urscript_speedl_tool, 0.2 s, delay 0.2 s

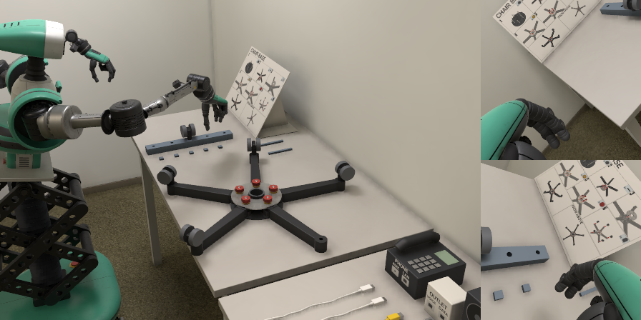R -125 807 1855, 1 100 0, 44 0 90, 67, tips 15 6 124, 24 87 126, 7 88 125, -10 40 66, -22 39 60. L -627 771 2287, 0 100 1, -99 0 -12, 38, tips 15 -20 124, 24 -74 126, 6 -73 126, -10 -40 66, -22 -39 60. Base. Camera 954, -1 46 89, 100 3 0

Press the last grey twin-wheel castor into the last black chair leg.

speedl(in_tool([0.195, 0.146, 0.001, 0.00, 0.02, -1.15]), a=5) # right
rq_move(78) # right
set_thumb([0.000, 0.000, 0.000]) # right
set_index([0.000, 0.000, 0.000]) # right
set_middle([0.000, 0.000, 0.000]) # right
set_ring([0.000, 0.000, 0.000]) # right
set_little([0.000, 0.000, 0.000]) # right
speedl(in_tool([0.000, 0.000, 0.000, 0.00, 0.00, 0.00]), a=5) # left
rq_move(154) # left
set_thumb([0.000, 0.000, 0.000]) # left
set_index([0.000, 0.000, 0.000]) # left
set_middle([0.000, 0.000, 0.000]) # left
set_ring([0.000, 0.000, 0.000]) # left
set_little([0.000, 0.000, 0.000]) # left
set_base([0.000, 0.000, 0.00])
